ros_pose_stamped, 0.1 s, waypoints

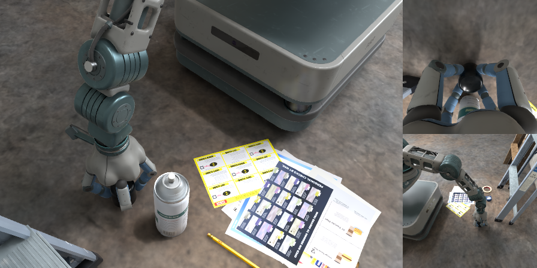R 632 18 44, 0 0 -100, -86 51 0, 45, tips 0 -31 156, 33 0 157, 0 34 157, -32 0 157. Camera 846 368 741, -50 -37 -79, -65 75 7
pose: {position: {x: 0.6322, y: 0.0181, z: 0.0436}, orientation: {x: -0.493, y: 0.870, z: 0.000, w: 0.002}}
gripper: {position: 0.0455}
thumb: {thumb_x: 0.0000, thumb_y: -0.0306, thumb_z: 0.1561}
index: {index_x: 0.0327, index_y: 0.0000, index_z: 0.1569}
middle: {middle_x: 0.0000, middle_y: 0.0339, middle_z: 0.1572}
ring: {ring_x: -0.0319, ring_y: 0.0000, ring_z: 0.1568}

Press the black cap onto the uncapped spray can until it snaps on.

pose: {position: {x: 0.6322, y: 0.0180, z: 0.0936}, orientation: {x: -0.492, y: 0.870, z: 0.000, w: 0.001}}
gripper: {position: 0.0317}
thumb: {thumb_x: 0.0000, thumb_y: -0.0020, thumb_z: 0.1405}
index: {index_x: -0.0114, index_y: 0.0000, index_z: 0.1293}
middle: {middle_x: 0.0000, middle_y: -0.0112, middle_z: 0.1293}
ring: {ring_x: 0.0109, ring_y: 0.0000, ring_z: 0.1297}
